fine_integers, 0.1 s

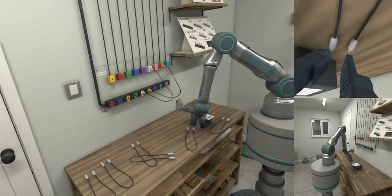R 488 170 67, 48 -41 -78, 84 48 27, 21. Base. Camera -103 1182 716, 67 -66 -35, -72 -68 -9
48767,16979,6679,13314,20730,-1182,2051,0,0,0

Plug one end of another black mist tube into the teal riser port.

49039,16085,4905,12952,19817,-1940,2050,-5,-3,-1
